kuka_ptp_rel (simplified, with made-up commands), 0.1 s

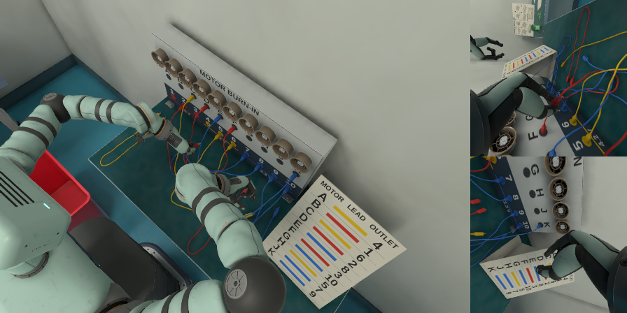R joints 137 60 -118 127 -138 102 -132, 464 -217 302, -2 -57 -82, 100 -3 0, 12, tips 13 22 104, 13 57 105, 6 36 62. L joints 63 52 -49 112 85 -60 -26, 520 58 194, 58 -8 -81, 14 99 0, 1, tips 11 -30 105, 13 -48 106, 5 -38 53. Torso joints 227. Base. Camera 228 -337 1075, 37 27 -89, 65 -76 4

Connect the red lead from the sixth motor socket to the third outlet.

R: GRIP(12.5)
L: PTP_REL {A1 -1.42, A2 2.85, A3 1.24, A4 -0.59, A5 2.75, A6 1.05, A7 -3.46}
L: GRIP(0.0)
